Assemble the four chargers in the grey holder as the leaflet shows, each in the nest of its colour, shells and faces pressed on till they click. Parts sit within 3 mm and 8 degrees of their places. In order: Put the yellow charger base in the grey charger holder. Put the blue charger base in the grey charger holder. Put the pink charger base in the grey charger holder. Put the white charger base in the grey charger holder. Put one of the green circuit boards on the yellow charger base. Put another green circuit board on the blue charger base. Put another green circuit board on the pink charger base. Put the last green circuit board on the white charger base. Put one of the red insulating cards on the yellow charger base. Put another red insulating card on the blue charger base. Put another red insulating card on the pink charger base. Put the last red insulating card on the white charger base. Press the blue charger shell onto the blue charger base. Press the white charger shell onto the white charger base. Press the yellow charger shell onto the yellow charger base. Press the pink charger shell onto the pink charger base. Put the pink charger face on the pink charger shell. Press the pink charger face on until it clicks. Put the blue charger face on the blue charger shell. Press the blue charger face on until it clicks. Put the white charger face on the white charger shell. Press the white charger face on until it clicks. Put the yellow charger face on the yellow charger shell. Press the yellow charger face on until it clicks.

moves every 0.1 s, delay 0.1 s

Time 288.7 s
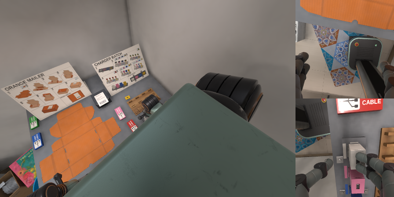C560 R502682315499600501441499581040t500470646i512527646m488528645e558625258 L417670222500600500572500570126t500575645i512426647m488426647e462621159

Ri500503502m500502502
R502512498m500503503
Ri500505503m500504503
Rm500505503
R502510499t500496500i500510503m500510503
R500501501t500494500i500514503m500514503
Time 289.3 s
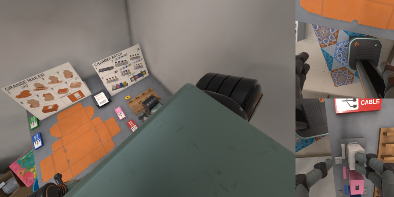C560 R502683316498600503441497581039t500470646i512526645m488526645e558625258 L417670223500600500572500570126t500575645i512426647m488426647e462621159

R496491506497497498500i500515503m500515503
R483489521498487499500i500514502m500513502
R472491534499476499500i500501499m500500499
R466496539500470500500i500495499m500495499
R464499541500469500500i500494499
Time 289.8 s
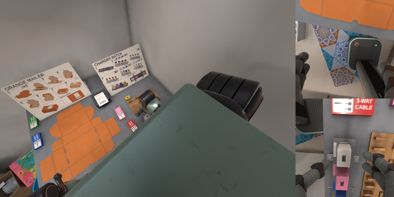C560 R494679324500600500424500565058t500464646i512540648m488539648e548629270 L417669222500600500572500570126t500575645i512426647m488426647e462621158

R464500542500468500500m500497499
R464500542500468500500
R465500541500468500500
R465500541501468500500
R464500542501467501500
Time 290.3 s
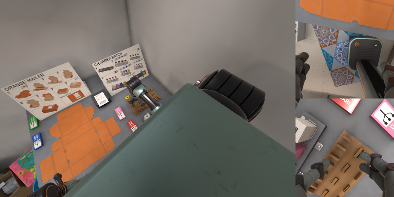C560 R478679343500600499402501520054t500464646i512535647m488535646e533630287 L417669222500600500572500570126t500575645i512426647m488426647e462621158

R465501541500468501500
R465502542500469501500
R466505539501470500500
R474520529501478500500
R483535518501488501500
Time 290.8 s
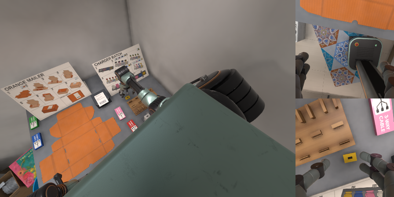C560 R459679365500600499407500464054t500464646i512535647m488535646e514620308 L417669222500600500572500570126t500575645i512426647m488426647e462621158

R494539508501495501500
R499532502
R501520499
hold
hold
